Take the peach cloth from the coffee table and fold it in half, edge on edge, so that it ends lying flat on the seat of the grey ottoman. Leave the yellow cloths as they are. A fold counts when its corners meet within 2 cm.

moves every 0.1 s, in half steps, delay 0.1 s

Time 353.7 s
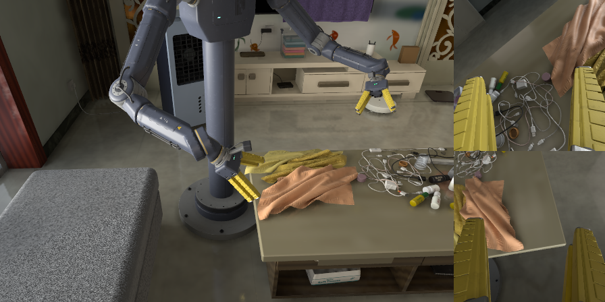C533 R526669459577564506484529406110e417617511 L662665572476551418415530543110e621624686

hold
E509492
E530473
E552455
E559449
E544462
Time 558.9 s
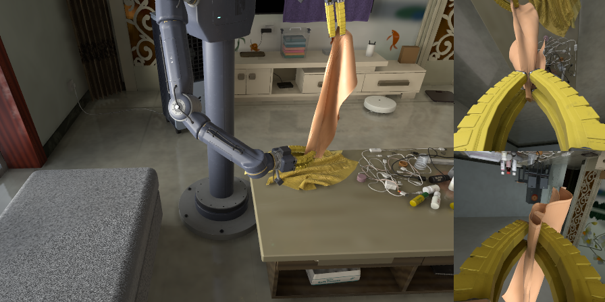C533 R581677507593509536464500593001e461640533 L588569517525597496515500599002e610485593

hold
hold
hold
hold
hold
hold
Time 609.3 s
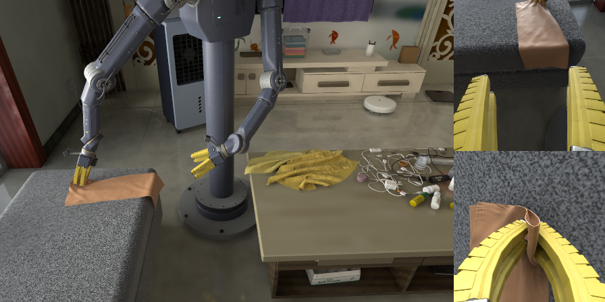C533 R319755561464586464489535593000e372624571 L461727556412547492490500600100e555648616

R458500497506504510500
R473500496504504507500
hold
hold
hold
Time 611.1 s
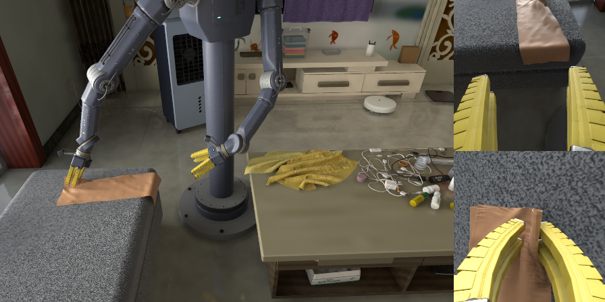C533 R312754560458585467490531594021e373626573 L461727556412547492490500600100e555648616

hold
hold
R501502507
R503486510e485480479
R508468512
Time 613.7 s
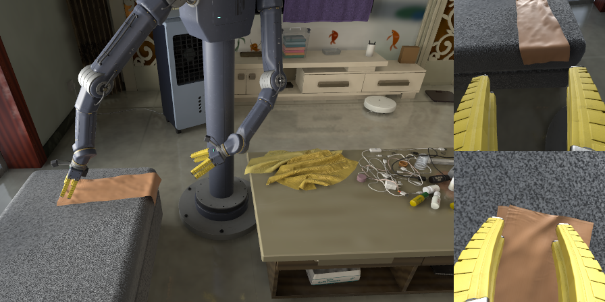C533 R314751542449585489478500598064e378621549 L461727556412547492490500600100e555648616

R500526497
R503516497
R506508492
R509508489
R509508492
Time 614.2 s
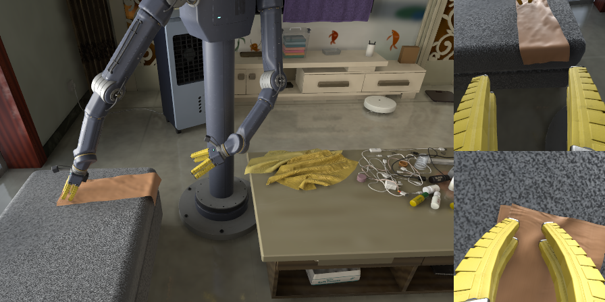C533 R314756540448585487476500597031e384629555 L461727556412547492491500600100e555648616

R509508498
hold
hold
hold
R509506498
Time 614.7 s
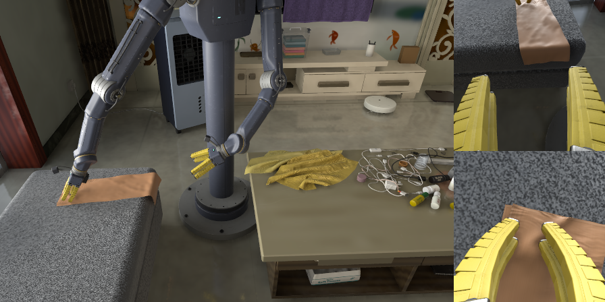C533 R315756539448585487476500597031e384629554 L461727556412547492490500600100e555648616

R509502495
R507484496
R504466499e472448448
R500470497e479460460
Re494486487
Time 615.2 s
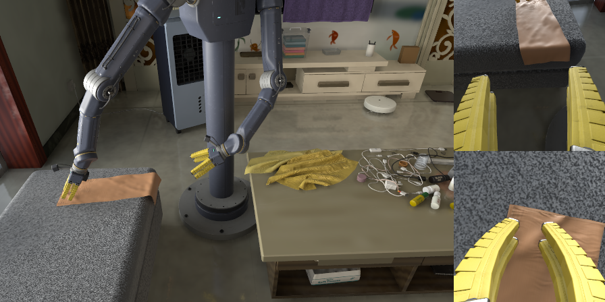C533 R316751538448585487476500597031e381623547 L461727556412547492490500600100e555648616

hold
hold
R523498533499500508529
R547496568497500515500
R557496580496502520500
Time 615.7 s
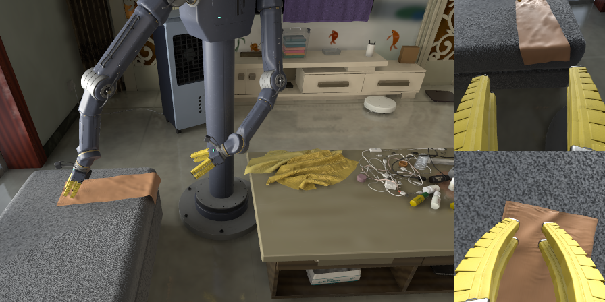C533 R320751543445583487477500597031e380620545 L461727556412547492491500600100e555648616

R555496577496502520500
R555500571497500518500
R552504558497500515500
R552514537498500510500
R545520516
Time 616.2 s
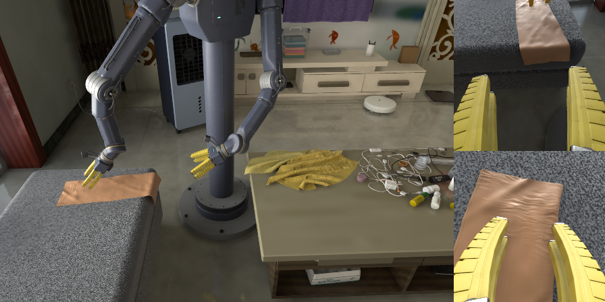C533 R334750561433573484477500597061e383624547 L461727556412547492491500600100e555648616

R528514505
hold
hold
hold
R500504500
R500510500
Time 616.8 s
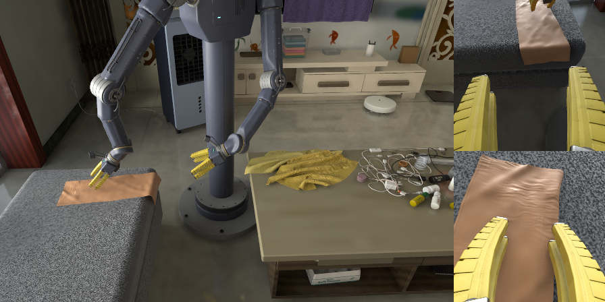C533 R339753562432572484477500597061e386627548 L461727556412547492490500600100e555648616

R500512500
R499512498
R493508498
R487504498e506504500
R482504497
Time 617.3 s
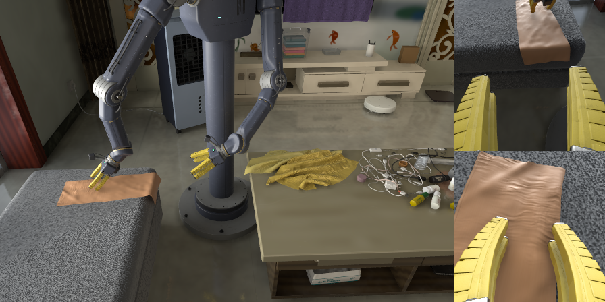C533 R338755562432572484477500597060e387629550 L461727556412547492490500600100e555648616

R483504496
R489504496
hold
hold
hold
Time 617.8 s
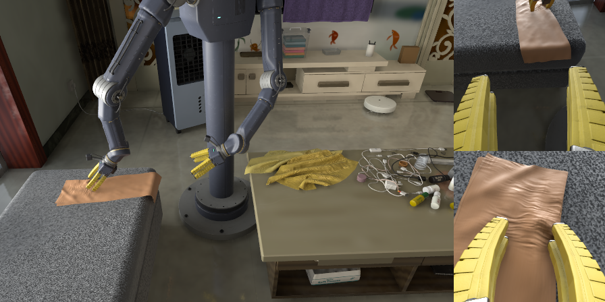C533 R335755561433572484477500597060e387629550 L461727556412547492491500600100e555648616

hold
hold
hold
hold
hold
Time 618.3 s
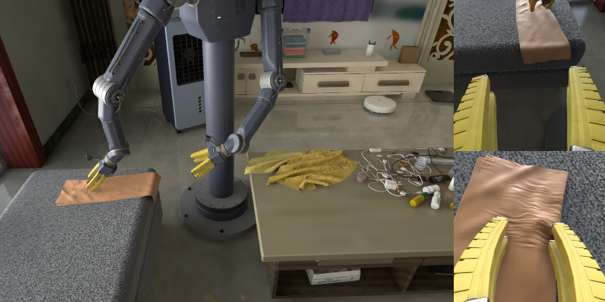C533 R335755561433572484477500597060e387629550 L461727556412547492490500600100e555648616

R493504498
R487504498
R485504497
R485504497
hold
hold
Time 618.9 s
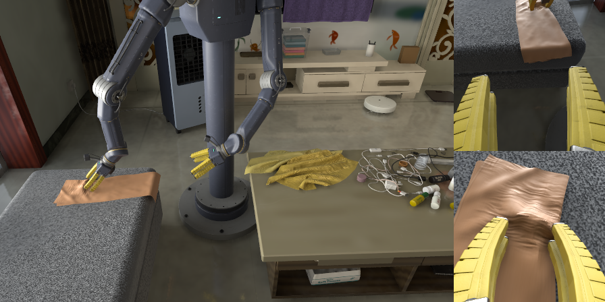C533 R333755560433572484477500597060e387629551 L461727556412547492490500600100e555648616

hold
hold
hold
hold
hold
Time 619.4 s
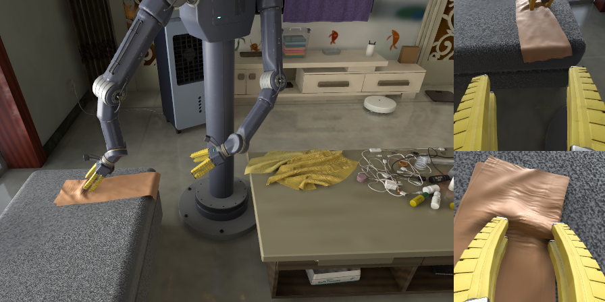C533 R332755560433572484477500597060e387629551 L461727556412547492490500600100e555648616

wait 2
R501478502
R501454504500500500490
R477446504500504494489
R454452508503508485500
R434456509503508482500
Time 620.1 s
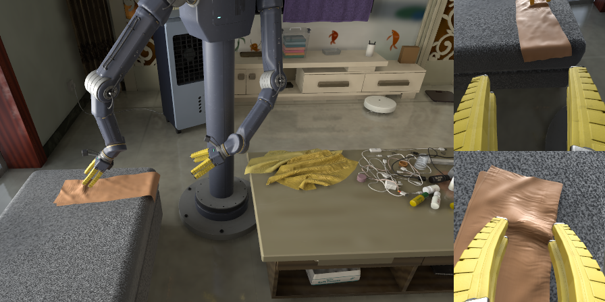C533 R331747561434573485478500598061e381622546 L461727556412547492490500600100e555648616

R432460510503508482500
R455474506504506489500
hold
hold
hold
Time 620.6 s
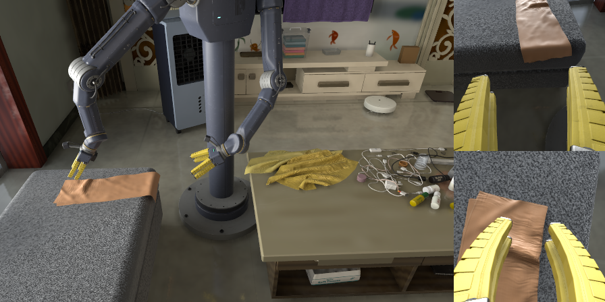C533 R319739563442581491484500599050e371611544 L461727556412547492490500600100e555648616

hold
hold
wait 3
R491520471500504497500
R482540442500506497500
R480546430500508497500
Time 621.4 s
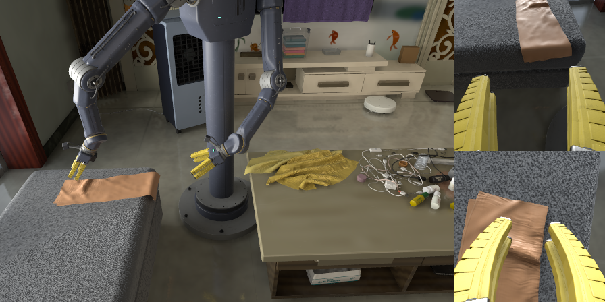C533 R318741561442581492485500599050e372612544 L461727556412547492491500600100e555648616

R483542436500508497500
R487538451500506497500
R493536467
R496530485
R500526494
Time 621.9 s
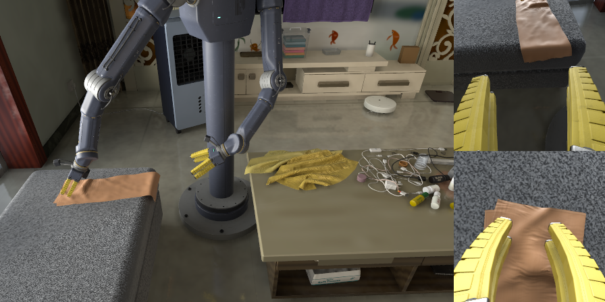C533 R313752546444583495491500600050e382625549 L461727556412547492490500600100e555648616

R507516496500496500500
R512506492500490500500
R513504491500488500500
R515504493499486498500
R515504493499488498500
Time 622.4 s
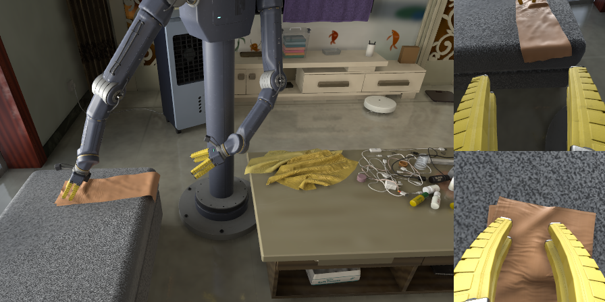C533 R315755544444583492485500599050e385629552 L461727556412547492490500600100e555648616

R512500492500488500500
R509478498
R501456507
R489456527499506498500
R482470550499514498500
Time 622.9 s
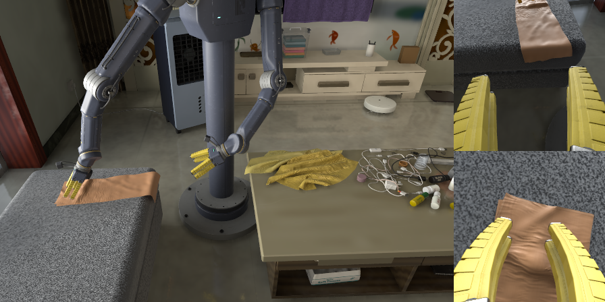C533 R317751543445582487477500597050e379621547 L461727556412547492490500600100e555648616

R473480565500518500500
R475484563500518500500
R485490541500512500500
R495496515
hold
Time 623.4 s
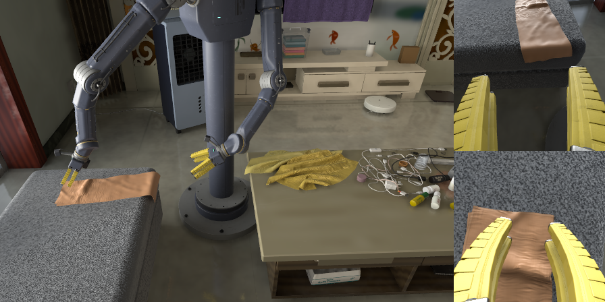C533 R311745557444583494490500600050e372615549 L461727556412547492491500600100e555648616

hold
R489514515497498500497
R478528529493498498500
R476532536493498498500
R479530531494498500500
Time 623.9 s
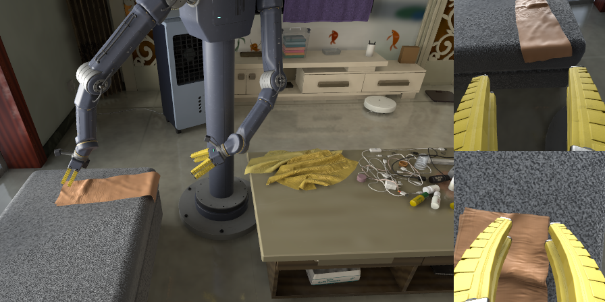C533 R309748561445583492490503599050e373619555 L461727556412547492491500600100e555648616

R487526519494498500500
R495522510
R498520501
R500518500
R500510500
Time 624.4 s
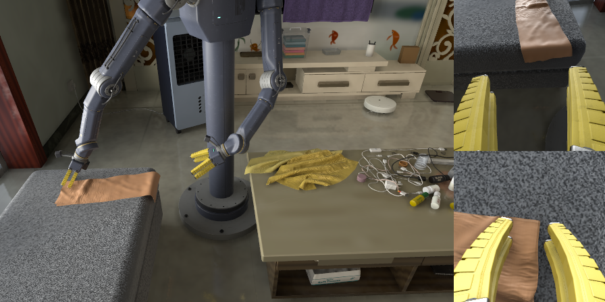C533 R306755565445583489489506599048e378630570 L461727556412547492491500600100e555648616

hold
hold
R503506500498498501493
hold
hold
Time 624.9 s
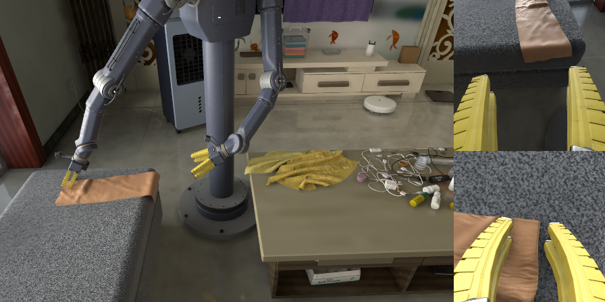C533 R306756565446583491489504599048e379631570 L461727556412547492490500600100e555648616

hold
R502504496496500501492
R502504493
R502506487496500501489
R503506482
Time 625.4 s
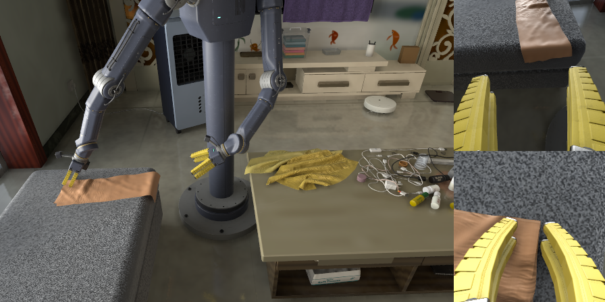C533 R306756566445583491489504599036e379631571 L461727556412547492491500600100e555648616

R503504482
R504504480
R504504483
hold
R504506489
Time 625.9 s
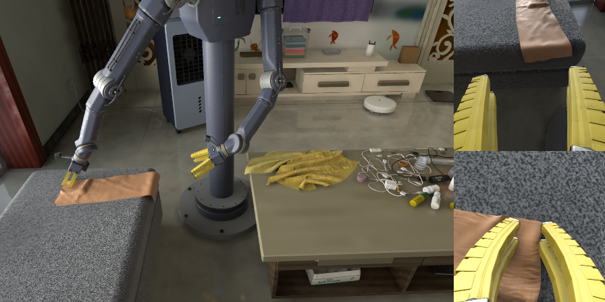C533 R306756564445583491489504599029e380631570 L461727556412547492490500600100e555648616

hold
hold
R503504495500500500500
R503504495504500502490
hold
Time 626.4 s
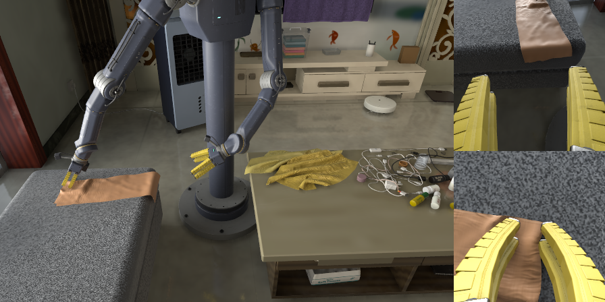C533 R306756564445583491489503599029e380631570 L461727556412547492490500600100e555648616

hold
hold
hold
hold
R503506500500502500490
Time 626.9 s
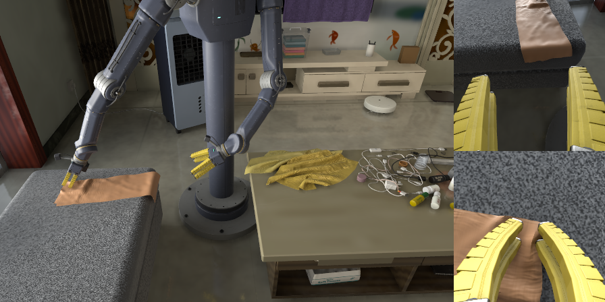C533 R306756563445583492488502599021e381632569 L461727556412547492490500600100e555648616

R503506497500502500490
R505504493
R505504490
R505504490
hold
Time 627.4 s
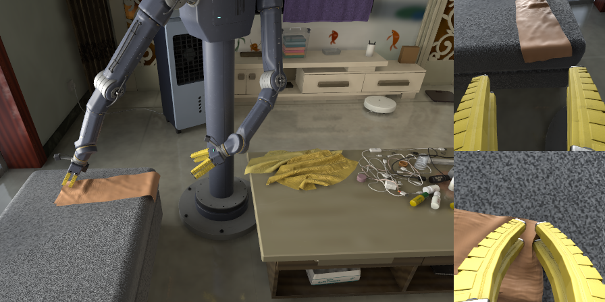C533 R306756563445583493489501599012e381632569 L461727556412547492491500600100e555648616

hold
hold
R502504496500500500494
R502504493500500500494
R502504493498500501494
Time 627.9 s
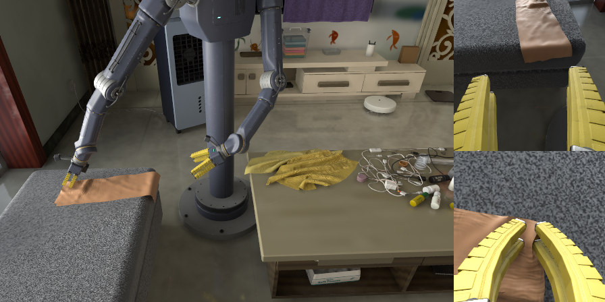C533 R306756562445583493489501599012e381632568 L461727556412547492490500600100e555648616

hold
hold
hold
hold
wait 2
R500496503496500501500
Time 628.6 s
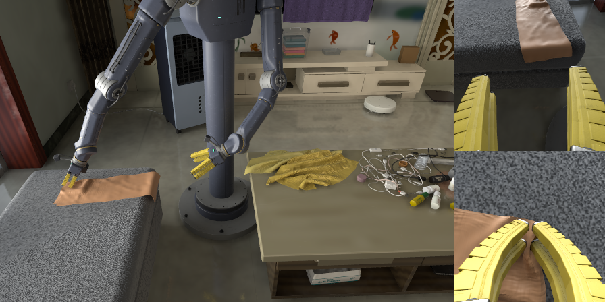C533 R306756561444583492489502599004e382632568 L461727556412547492490500600100e555648616

R497490503493500504500
R492484499493500504500
R490482498495500504500
R486484499
R483484501
